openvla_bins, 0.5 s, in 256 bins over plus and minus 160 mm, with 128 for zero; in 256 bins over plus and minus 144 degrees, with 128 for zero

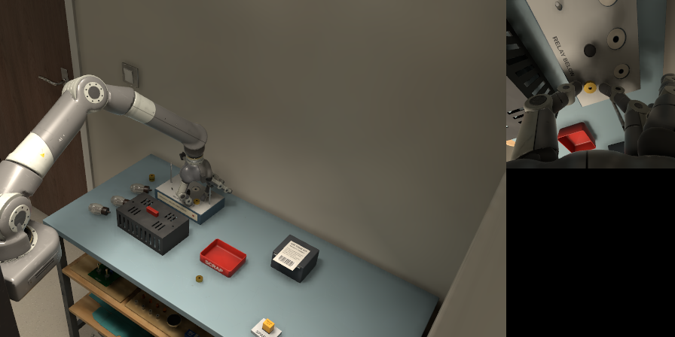R -206 110 1870, -3 79 61, 85 -30 44, 30, tips 0 -28 175, 30 120 161, 0 25 178, -30 120 161. Base. Camera 1272, 9 -81 -58

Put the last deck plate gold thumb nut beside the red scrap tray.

127 128 128 128 128 128 37 128 131 128 128 131 125 128 125 128 128 129 127 128 128 128
